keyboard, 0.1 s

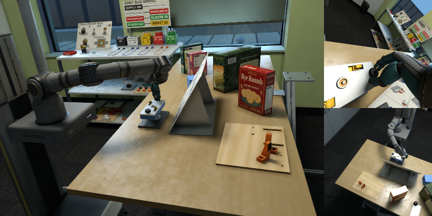R -69 490 1216, 1 100 0, -35 0 94, 30, tips 12 18 105, 20 61 105, 5 61 105. Base. Camera 586, -4 41 91, 100 9 0

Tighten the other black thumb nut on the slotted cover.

-
